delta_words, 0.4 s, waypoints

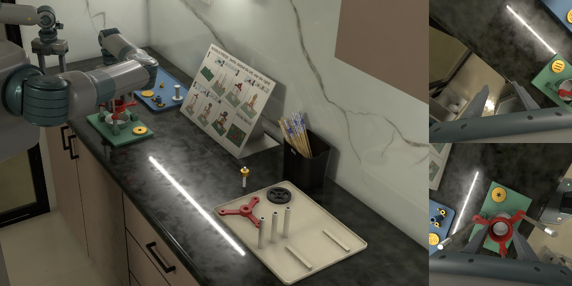R -359 1033 1973, 0 100 0, -65 0 -76, 64. L -617 1001 2103, 0 100 0, 99 0 -15, 67. Base. Camera 1140, 1 52 85, 100 -1 0

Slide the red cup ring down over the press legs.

R down 1 tipaway 0 open 14 L right 1 B500500500
